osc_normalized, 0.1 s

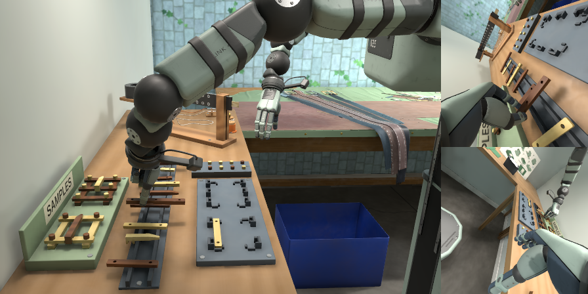R 328 -208 67, -1 0 -100, 36 93 0, 81, tips 13 -10 103, 18 89 104, 3 90 105, -11 90 102. L 605 184 53, 21 2 -98, -14 99 -1, 2, tips 13 -27 105, 14 -47 106, 6 -37 57, -9 -35 51. Base. Camera 440 859 399, 3 -94 -34, -100 -3 1

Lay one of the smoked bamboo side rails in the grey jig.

[0.000, 0.000, 0.000, 0.000, 0.000, 0.000, -1.00, 0.000, 0.000, 0.000, 0.000, 0.000, 0.000, 0.000, 0.000, 0.000, 0.000, 0.000, 0.000, -0.037, -0.021, 0.005, -0.001, 0.006, 0.101, 1.00, 0.000, 0.000, 0.000, 0.000, 0.000, 0.000, 0.000, 0.000, 0.000, 0.000, 0.000, 0.000, 0.000, 0.000, 0.000]
